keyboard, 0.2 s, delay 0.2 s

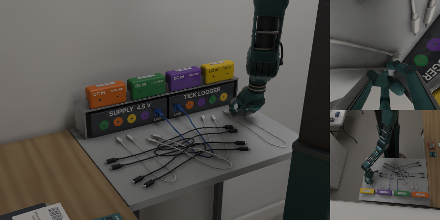R 278 733 1545, -32 76 56, -37 -65 66, 20, tips 0 29 106, 11 6 151, -12 7 152. Base. Camera 1563, 0 43 90, 100 0 0

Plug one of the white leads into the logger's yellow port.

> d1 r32 s3 x15
